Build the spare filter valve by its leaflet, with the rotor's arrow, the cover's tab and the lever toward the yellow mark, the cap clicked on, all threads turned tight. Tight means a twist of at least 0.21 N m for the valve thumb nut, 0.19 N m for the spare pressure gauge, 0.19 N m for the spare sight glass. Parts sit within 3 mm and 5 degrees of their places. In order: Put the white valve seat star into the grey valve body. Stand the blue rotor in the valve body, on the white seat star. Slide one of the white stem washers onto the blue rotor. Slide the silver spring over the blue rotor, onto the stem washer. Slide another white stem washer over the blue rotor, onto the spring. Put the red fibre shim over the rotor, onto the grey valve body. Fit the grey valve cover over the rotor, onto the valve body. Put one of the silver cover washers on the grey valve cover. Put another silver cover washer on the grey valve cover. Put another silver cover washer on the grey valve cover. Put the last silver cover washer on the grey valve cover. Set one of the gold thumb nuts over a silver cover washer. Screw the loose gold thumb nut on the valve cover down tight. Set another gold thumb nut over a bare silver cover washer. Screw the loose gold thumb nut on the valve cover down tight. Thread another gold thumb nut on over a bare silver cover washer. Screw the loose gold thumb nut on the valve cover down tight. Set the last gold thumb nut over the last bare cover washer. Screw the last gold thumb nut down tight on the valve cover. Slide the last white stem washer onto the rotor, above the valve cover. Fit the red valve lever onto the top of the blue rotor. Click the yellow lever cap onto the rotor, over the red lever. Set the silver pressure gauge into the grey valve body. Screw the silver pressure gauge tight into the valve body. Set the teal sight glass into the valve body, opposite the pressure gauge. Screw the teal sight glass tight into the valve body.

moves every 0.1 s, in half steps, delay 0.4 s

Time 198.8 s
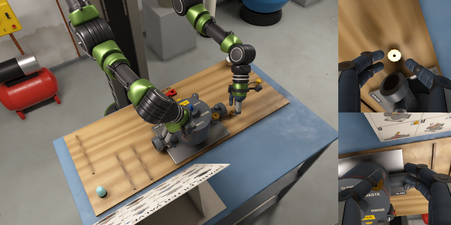C552 R501690365500600500411500454037t500470646i512525646m488524646e434628428 L560714415500600500495500400036t500527645i512474646m488474647e513643504

R553502519t500495502
R556502490t500493502
R535498462t500494501
R504498448t500496500
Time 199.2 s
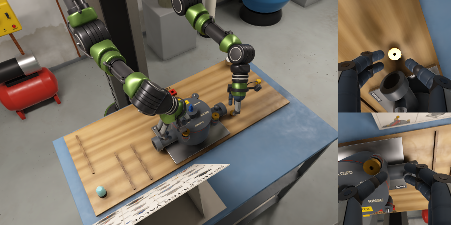C552 R498690374500600500411500454028t500480644i512525646m488524646e430634435 L559713415500600500495500400036t500527645i512474646m488474647e513643504

R473498448t500499500
R455496461
R442496488t500504499
R439498517t500506499
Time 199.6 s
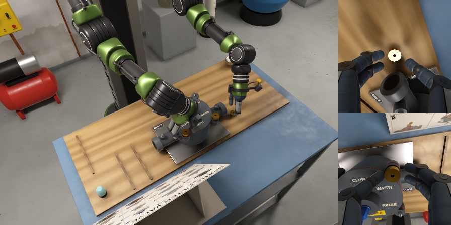C552 R506691371500600500411500454035t500473646i512525646m488524646e436630432 L560714415500600500495500400036t500527645i512474646m488474647e513643504

R460500546t500506499
R490500563
R523498561
R543500548t500498500
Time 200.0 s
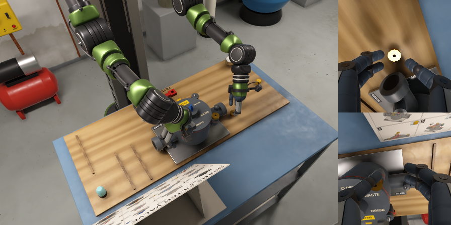C552 R499690364500600500411500454036t500471646i512525646m488524646e434628428 L560714415500600500495500400036t500527645i512474646m488474647e513643504

R555502518
R556500488t500497500
R538498481
R517496490
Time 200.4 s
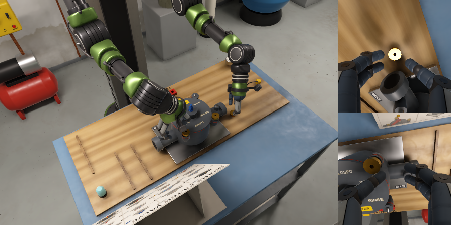C552 R498690374500600500411500454031t500477645i512525646m488524646e430634435 L559714415500600500495500400036t500527645i512474646m488474647e513643504

hold
hold
hold
R491500479
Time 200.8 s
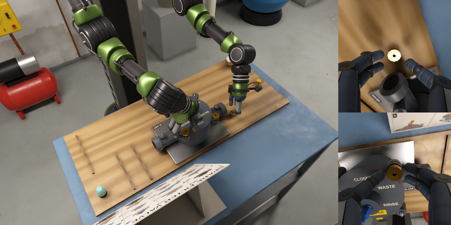C552 R507691373500600500411500454034t500474645i512525646m488524646e436630432 L560714415500600500495500400036t500527645i512474646m488474647e513643504

R480500458
R469498449
R456498459t500501500
R445500487t500505500
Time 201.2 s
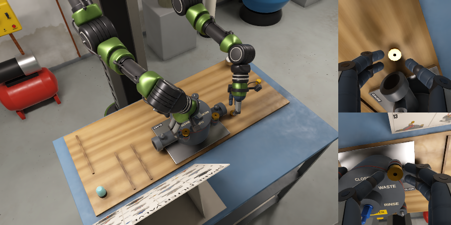C552 R507690373500600500411500454034t500473645i512525646m488524646e436630432 L559714415500600500495500400036t500527645i512474646m488474647e513643504

R441500517t500506500
R458500546t500506499
R485500563t500502500
R519500561
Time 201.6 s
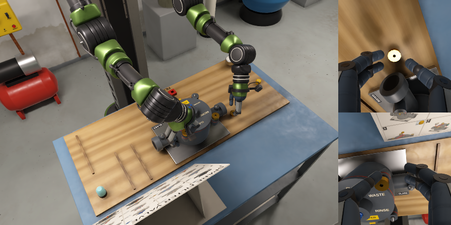C552 R502690365500600500411500454038t500470646i512525646m488524646e436627427 L560714415500600500495500400036t500527645i512474646m488474647e513643504

R542500547t500498500
R556500516t500497500
R556498488
R537498483
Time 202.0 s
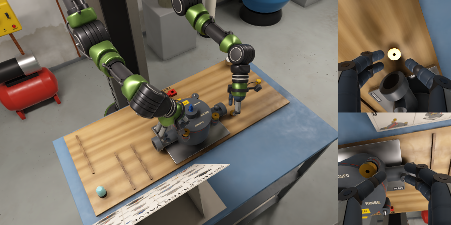C552 R496690372500600500411500454030t500477645i512525646m488524646e430634434 L559714415500600500495500400036t500527645i512474646m488474647e513643504

R516498491
hold
hold
hold
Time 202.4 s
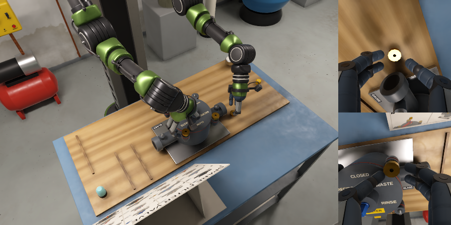C552 R506691374500600500411500454033t500474645i512525646m488524646e434632434 L560714415500600500495500400036t500527645i512474646m488474647e513643504

R491498479
R481500456
R468498446
R457500457t500501500
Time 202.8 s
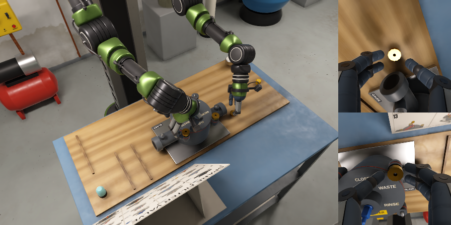C552 R507690374500600500411500454034t500474645i512525646m488524646e436630432 L559714415500600500495500400036t500527645i512474646m488474647e513643504

R443500486
R438500516t500506499
R458498546t500504500
R487500564
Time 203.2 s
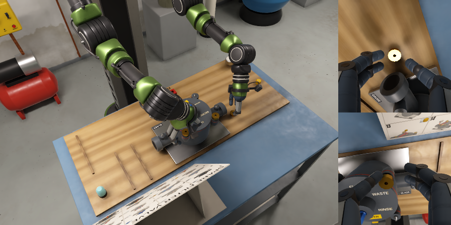C552 R504690366500600500411500454038t500470646i512525646m488524646e436628428 L560714415500600500495500400036t500527645i512474646m488474647e513643504

R523498561t500499500
R543500548t500498500
R556500516
R556498488
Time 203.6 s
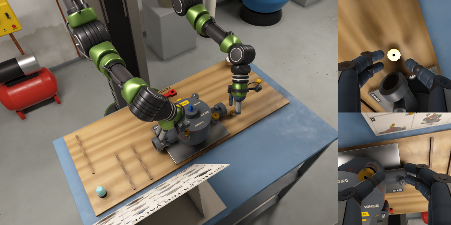C552 R495690369500600500411500454032t500476645i512525646m488524646e431632431 L559714415500600500495500400036t500527645i512474646m488474647e513643504

R538498481
hold
hold
hold
